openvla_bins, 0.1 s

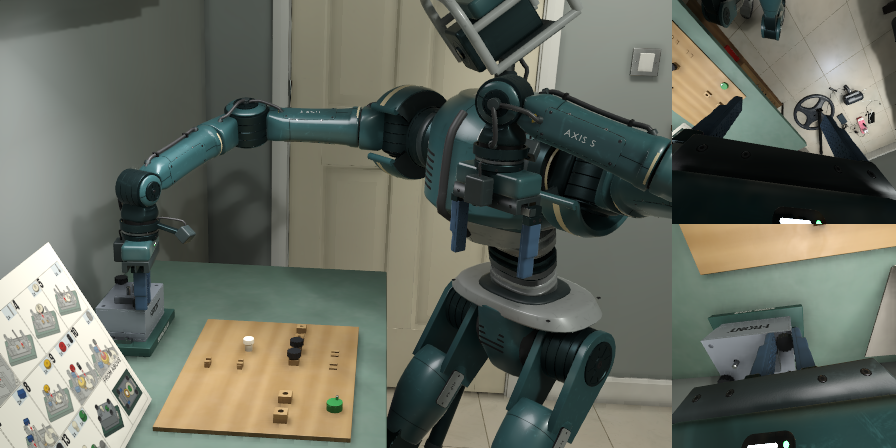R -348 136 1454, -4 95 31, 5 31 -95, 23. L 208 42 1088, -3 95 30, 60 26 -76, 110. Base. Camera 671, 3 -95 -30

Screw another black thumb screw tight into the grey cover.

128 128 127 126 171 142 42 128 128 128 128 128 128 255 128 128 128
